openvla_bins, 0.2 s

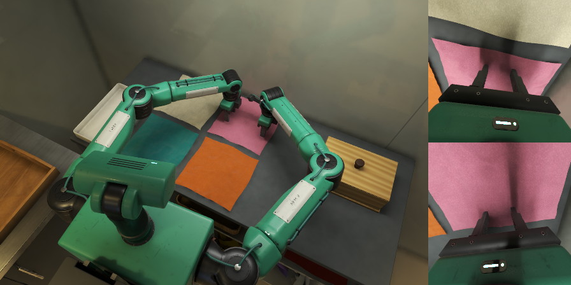R 222 -57 1372, 1 54 84, 48 -74 47, 50. L 71 -127 1418, 2 55 84, 48 -74 47, 51. Base. Camera 1132, -1 -55 -84

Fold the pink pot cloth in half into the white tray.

129 129 128 128 128 128 116 128 128 129 128 128 128 118 128 128 128
